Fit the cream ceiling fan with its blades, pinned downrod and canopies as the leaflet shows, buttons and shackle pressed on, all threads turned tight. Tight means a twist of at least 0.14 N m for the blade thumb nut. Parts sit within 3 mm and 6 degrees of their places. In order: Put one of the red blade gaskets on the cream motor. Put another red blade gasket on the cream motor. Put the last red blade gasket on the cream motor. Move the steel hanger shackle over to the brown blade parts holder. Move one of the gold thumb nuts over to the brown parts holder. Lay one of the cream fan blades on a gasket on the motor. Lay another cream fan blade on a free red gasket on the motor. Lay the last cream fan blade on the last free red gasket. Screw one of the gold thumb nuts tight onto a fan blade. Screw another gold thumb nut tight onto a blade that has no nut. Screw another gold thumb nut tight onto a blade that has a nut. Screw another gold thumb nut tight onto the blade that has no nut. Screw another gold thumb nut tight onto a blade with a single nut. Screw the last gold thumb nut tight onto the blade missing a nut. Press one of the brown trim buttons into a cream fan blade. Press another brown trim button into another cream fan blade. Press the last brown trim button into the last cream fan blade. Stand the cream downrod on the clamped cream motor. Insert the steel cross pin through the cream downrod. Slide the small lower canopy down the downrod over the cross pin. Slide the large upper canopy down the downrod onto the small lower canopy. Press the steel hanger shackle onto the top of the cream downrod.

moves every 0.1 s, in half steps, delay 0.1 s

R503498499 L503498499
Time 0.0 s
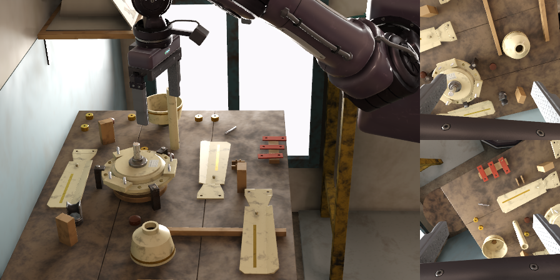C530 R524630608500600500457500410110e595556637 L475646529500600500457500410110e512565464

R503494499 L503494499
R503484499e496486500 L503484499e497486505
R503470499e496470500 L503470499e497470505
R504460500e496460500 L503458499e497460505
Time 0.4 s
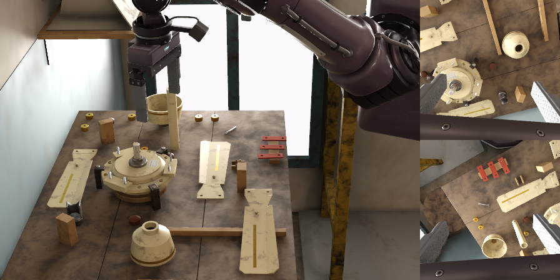C530 R524628608500600500457500410110e595555637 L475643529500600500457500410110e512564464

R504450500e497456496 L503450499e499456506
R502446501e496456495 L502446501e501456507
R502454501e495460497 L502454501e499458506
R503462499e494462499 L503460499e497460505
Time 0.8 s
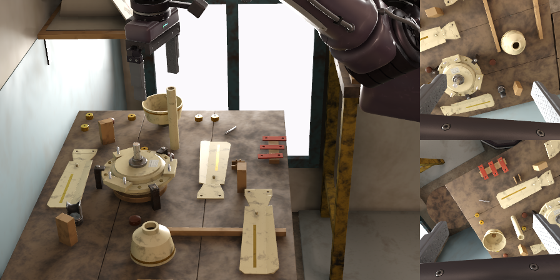C530 R524617608500600500457500410110e595545636 L475633529500600500457500410110e512554465

R503462499e496460500 L503460499e497462505
R503462499e496460500 L503460499e495462504
R503460499e496460500 L504460500e497460505
R503458499e496460500 L504458500e497460505
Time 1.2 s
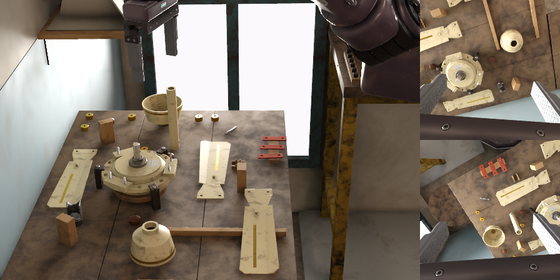C530 R524608608500600500457500410110e595536636 L475624529500600500457500410110e512545464

R503458499e496460498 L503458499e497460505
R503462499e496462500 L502460501e497460505
R504472500e494466503 L502470501e494464506
R504484500e494478503 L503484499e493476505
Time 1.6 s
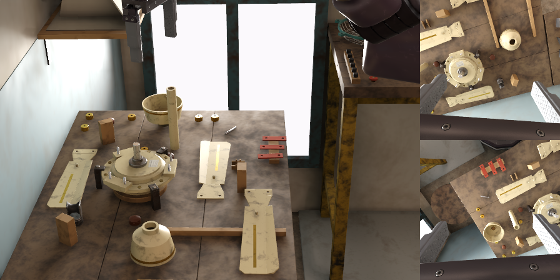C530 R524600608500600500457500410110e595527636 L475615529500600500457500410110e512536464

R502494501
hold
hold
hold
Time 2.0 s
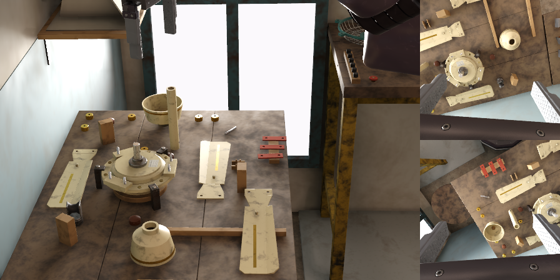C530 R524599608500600500457500410110e595524637 L475614529500600500457500410110e512533464

R504500500500498500466 L504500500500500500470
R509508505499492502500 L511510501502504501500
R515522510500482504500 L517524502505510503500
R524542518498468508500 L528544506511516506500
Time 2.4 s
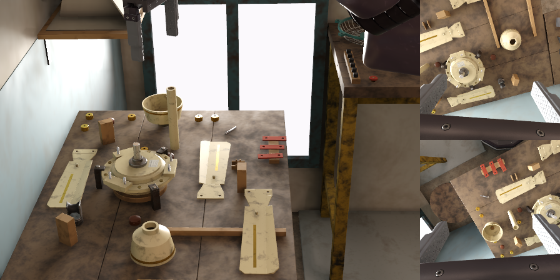C530 R525600609499600500461499408101e595525638 L476616529500600501455501411109e512534464

R533560527497456510500 L541564509515522506500
R540576535497454514500e553548554 L553582511519528508500e480572448
R545586538498458517500e563562559 L558592511519532510500e478592445
R547588539498468520500e567590566 L558596511520534513500e484594450
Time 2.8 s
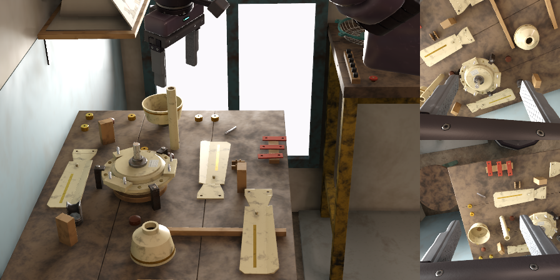C530 R532615616491600496492496400076e605533648 L485633531496599513439508421080e509544454

R545590538498478521500e572614564 L557596513519534515500e492592457
R546590541496488520500e583630552 L558596511520532518500e501592460
R546590541494492519500e595638531 L556596510520532518500e507588465
R546588541496494520500e605638504 L556594510517532518500e511578467
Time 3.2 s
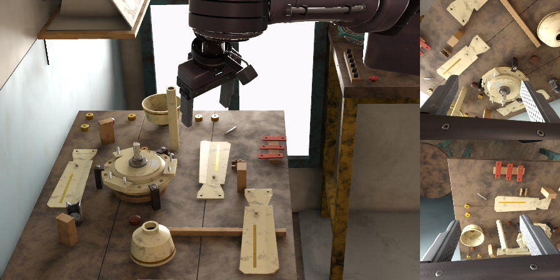C530 R542636625476597491509493401076e622557661 L497655534490595530420510441080e507565443

R547588539496494520500 L554590509516530520500
R546588541497492519500e611590460 L549580506516526518500
R546590541499488518500e597556448 L541568504512522516500e518550480
R548590542505486516500e580530448 L526550503509514512500e516540484
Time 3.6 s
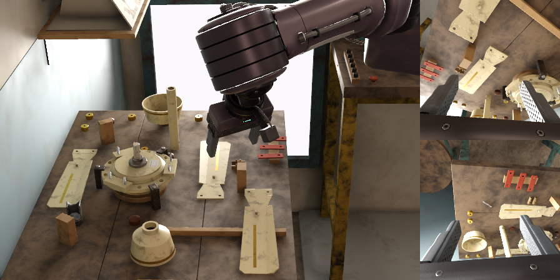C530 R552656634463592486516491402076e647585657 L509674536485589543408504461080e510579437

R544586537506484515500e560510457 L516530500505508507500e508524493
R538576534506482515500e535490473 L507512499503504504500
R532562529505484512500e516482488
R524542520505488507500e506484497 L500500500
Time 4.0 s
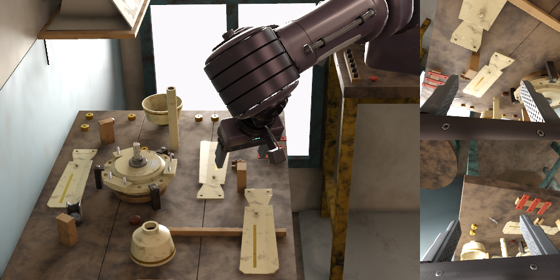C530 R561675642455588484529497404076e661587648 L512679537483587547406500466080e513586435

R515524510504492505500
R508510502
hold
hold
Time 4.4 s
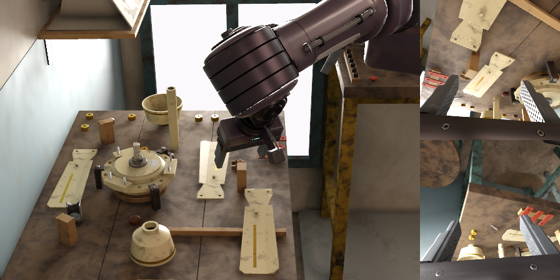C530 R563680645453587483534500406076e662585647 L512679537483587547406500466080e512586435

hold
hold
R500496496 L502498496
hold
hold
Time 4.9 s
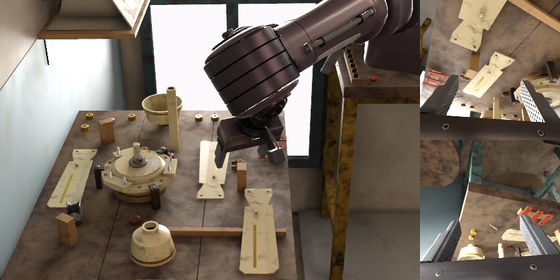C530 R563679644453587483534500406076e662585647 L512679537483587547406500466080e513585435

hold
B501500504
B504501516
B508501532
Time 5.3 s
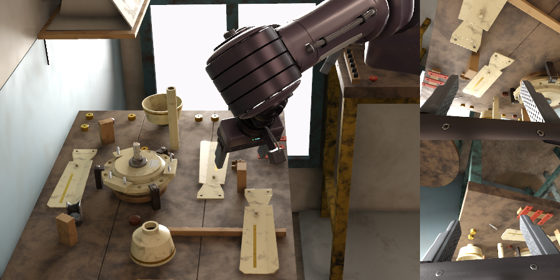C530 R562679644453587483534500406076e662585647 L512679536483587547406500465080e513585435

B512502547
R496498498500500500500 B515502558
B517503565
B517503566
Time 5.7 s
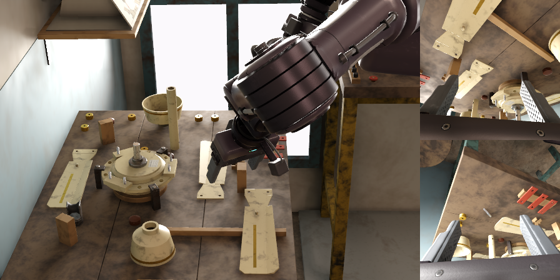C530 R543679639456587477546500411076e641585655 L507679525477587544411500453080e522585425

B516503562
B514502555
B511502544
B507501529
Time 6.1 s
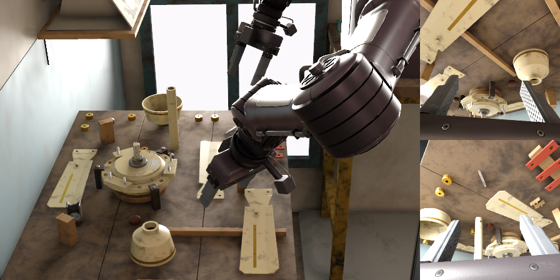C530 R514679625462587468564500423076e610585662 L503679506468587539423500436080e537585412

B503501512
hold
hold
hold
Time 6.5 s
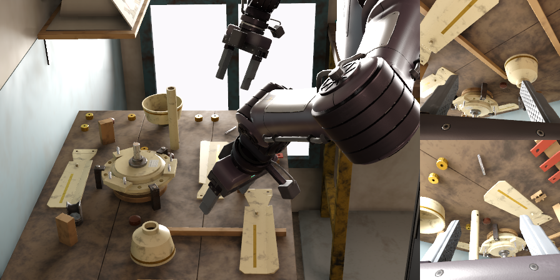C530 R510679622463587467566500425076e601585662 L503679503467587537426500433080e542585409

hold
hold
R507504495505494498500 L501500498
R519510490513488498500
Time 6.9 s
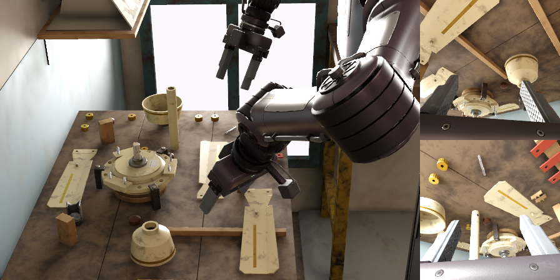C530 R510679622463587467566500425076e601585662 L503679503467587537426500433080e542585409

R534520484521476495500e475486509
R545530476527464492500e458484514
R555536470533454489500
R560540469538448484500
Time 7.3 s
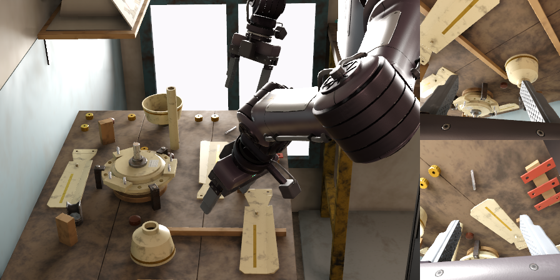C530 R518685618474594476582508443076e596583664 L503679503467587537426500433080e542585409

R563542468536446481500
R560542469529448479500
R549540477523458483500
R536538483517470486500e420524493
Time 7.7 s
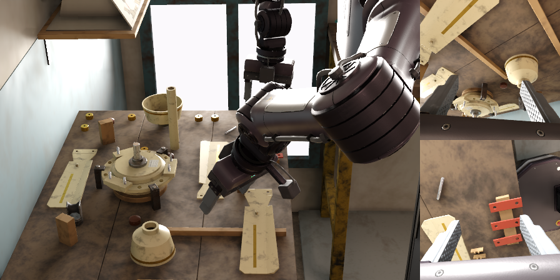C530 R531695612494600494598505482076e576584666 L503679503467587537426500433080e542585409

R524530490509482491500
R513520493505492496500
R505508498
hold
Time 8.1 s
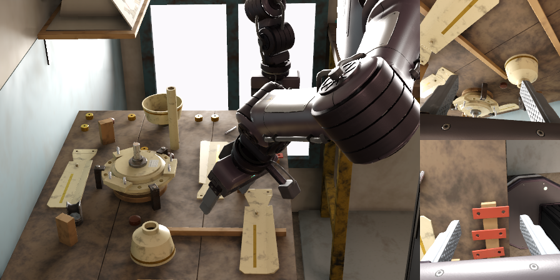C530 R535701610500600501600500494076e564588665 L503679503467587537426500433080e542585409

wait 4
R502500501
hold
hold
hold
R503512499
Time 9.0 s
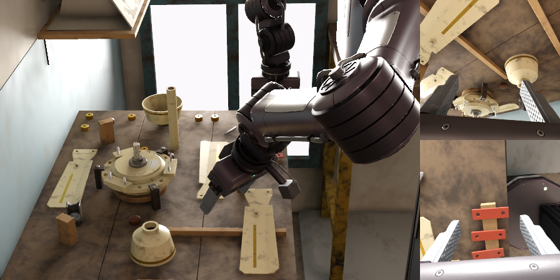C530 R535701610500600500600500494076e563588665 L503679503467587537426500433080e542585409

R503526499498500499500
R503532499
R501530498
R501528498
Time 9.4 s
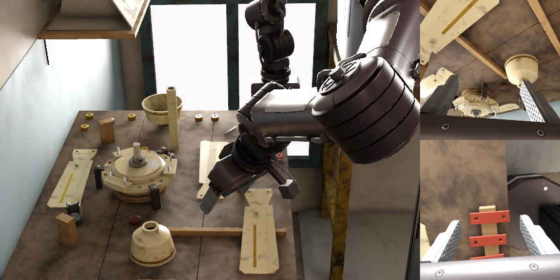C530 R535705610500600500600500494076e561590664 L503679503467587537426500433080e542585409

R501524498
R503512499
R503502499
hold
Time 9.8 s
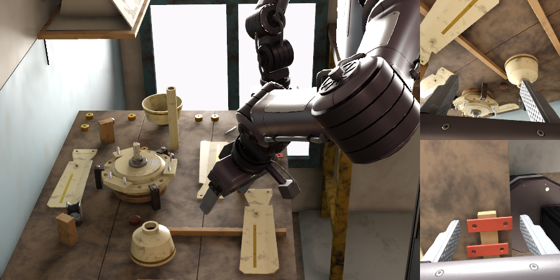C530 R535711610500600500600499494076e558592663 L503679503467587537426500433080e542585409

R502500501500502500470
hold
hold
hold
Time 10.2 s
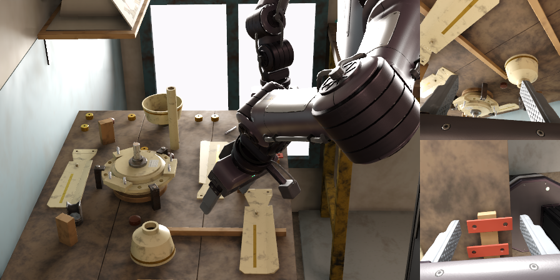C530 R535711610500600500600500493076e558592663 L503679503467587537426500433080e542585409

R503498499
hold
hold
hold
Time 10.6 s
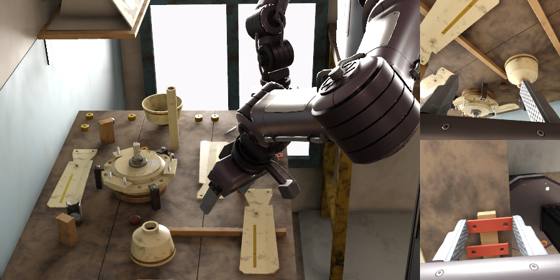C530 R535711610500600500600500493057e558592663 L503679503467587537426500433080e542585409

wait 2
R498490499
R493480496
R481476490500498500500
R468476480500494500500
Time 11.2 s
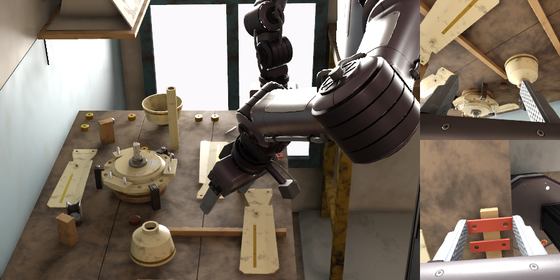C530 R534708609500600500600500493057e559591663 L503679503467587537426500433080e542585409

R449480463502488501500
R434482446502484501500
R426480430500478500500
R423476424500474500500e401506444
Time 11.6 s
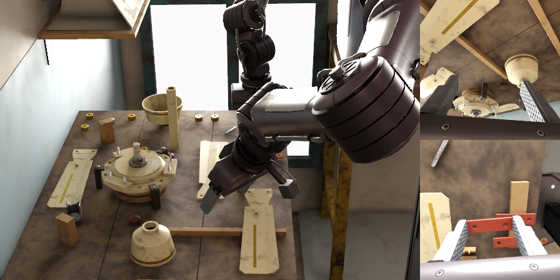C530 R521704600500600500600500503057e547593659 L503679503467587537426500433080e542585409

R416472427500472500500e407498441
R410472435500472500500e418494437
R405474449500476500500e430490440
R397474463499478502500
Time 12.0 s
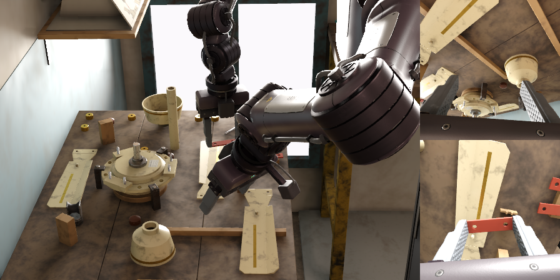C530 R501698584501600500597499524057e527593646 L503679503467587537426500433080e542585409

R392476478499482502500
R389478490499484502500
R387480498500486500500
R389482503502490501500
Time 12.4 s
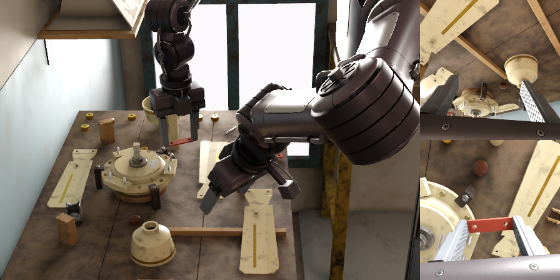C530 R477693580500600500593500538057e516591635 L503679503467587537426500433080e542585409

R395484505501492503500e462488436
R408488507499492502500
R431496506499492502500
R456506506
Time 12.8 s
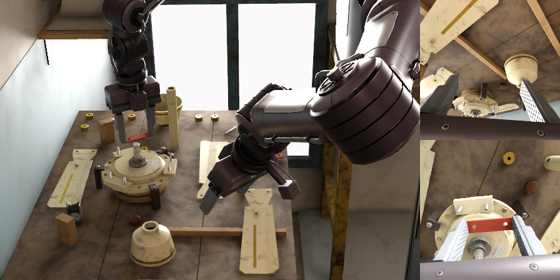C530 R454690580501600500590500544057e509588621 L503679503467587537426500433080e542585409

R478510504
R492510502
hold
hold
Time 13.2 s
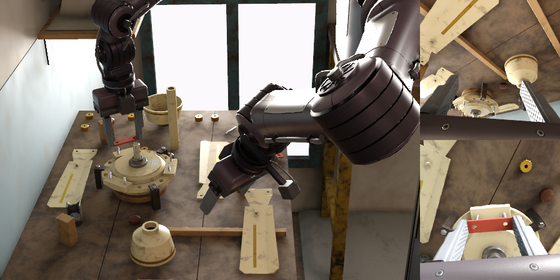C530 R449692580500600500589500545057e506590616 L503679503467587537426500433080e542585409

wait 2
R503500504
R504500505
R505498503500498500500
hold
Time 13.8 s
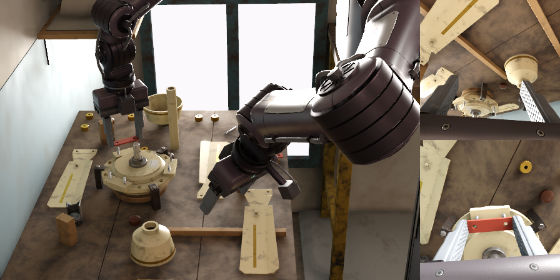C530 R449693581500600500589500545057e507590616 L503679503467587537426500433080e542585409

R504498502
hold
hold
R502500501500502500500
R501502503
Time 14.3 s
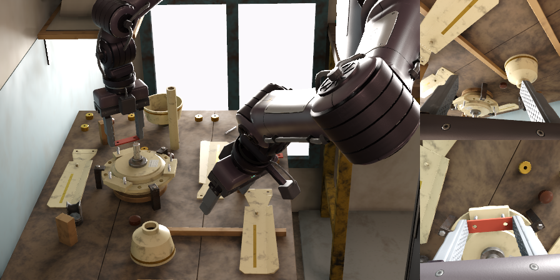C530 R449692581500600500589500546057e507590616 L503679503467587537426500433080e542585409

R502502501
R502504501
R504508502
R504508502
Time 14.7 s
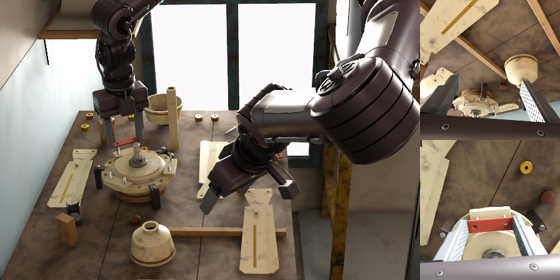C530 R449694581500600500589500545057e506591615 L503679503467587537426500433080e542585409

R502508501
R502508501
R504510502
R504514502
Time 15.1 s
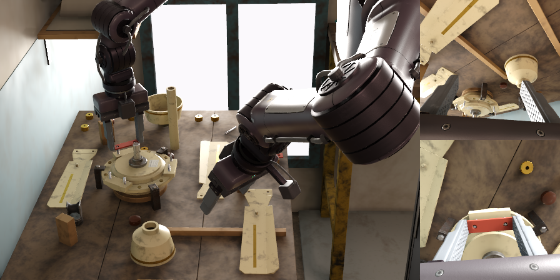C530 R449695581500600500589500545057e506592614 L503679503467587537426500433080e542585409

R504516502
R504516502
R504516502
R504514502
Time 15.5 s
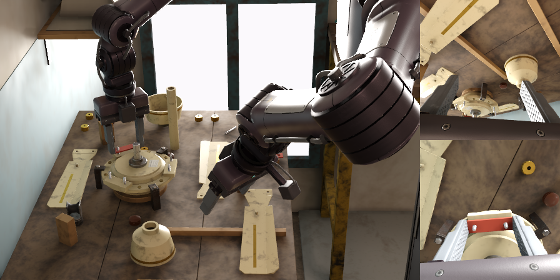C530 R449697581500600500589500545057e506593613 L503679503467587537426500433080e542585409

R504514502
R504516502
R504516502
R503518504
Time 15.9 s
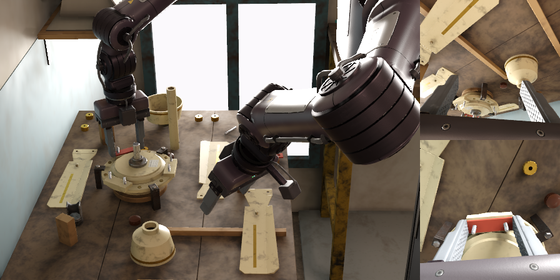C530 R449699581500600500589500545057e506594613 L503679503467587537426500433080e542585409

hold
hold
R504514502
R504510502
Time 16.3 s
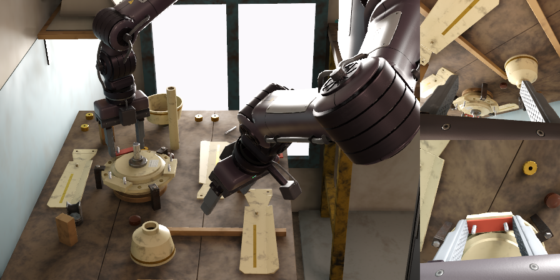C530 R449699581500600500589500545057e506595612 L503679503467586538426500433080e542585409

R504504502
R504500502500500500510
hold
hold
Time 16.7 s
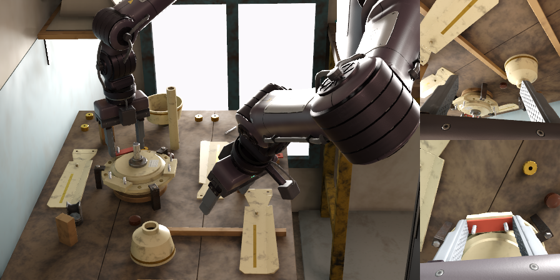C530 R449699581500600500589500545057e506594613 L503679503467587537426500433080e542585409

hold
hold
hold
hold
